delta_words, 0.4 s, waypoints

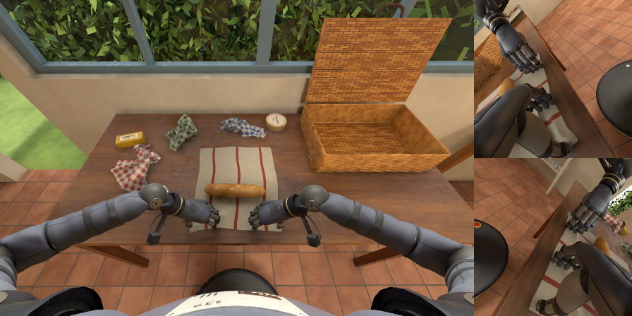R 106 649 202, 0 100 1, -100 0 0, 70, tips 15 4 125, 21 89 125, 4 90 125, -12 90 122, -28 91 108. L -123 649 206, 0 100 0, -100 0 0, 70, tips 15 -4 124, 21 -89 125, 4 -89 125, -13 -89 122, -28 -92 108. Base. Head 0 52. Camera 664, 0 79 62, 100 0 0

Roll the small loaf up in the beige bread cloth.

R left 3 down 2 near 1 tipaway 0 close 24t500512500i500487500m500487500r500487500l500485501 L right 3 down 2 near 1 tipaway 0 close 25t500486500i500513500m500513500r500512500l500514501 B500500500
